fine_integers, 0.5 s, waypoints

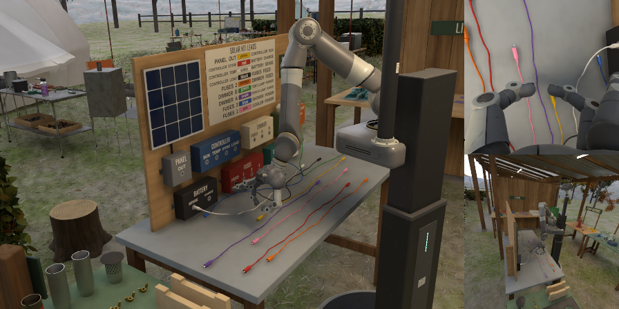R 268 443 102, 17 38 -91, 97 8 22, 21, tips 0 -23 158, 30 124 157, 0 21 160, -30 125 157. Base. Camera -923 1364 851, 78 -53 -33, -57 -82 -4
26758,44325,10173,-19564,-22094,-6200,2051,0,-2305,15820,3034,12426,15732,0,2075,15982,-3035,12457,15679,0,0,0

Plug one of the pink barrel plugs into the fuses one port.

21475,48987,6373,-16476,-22839,-4932,2040,0,-2337,15830,3034,12421,15737,0,2124,16068,-3034,12410,15725,-7,0,6
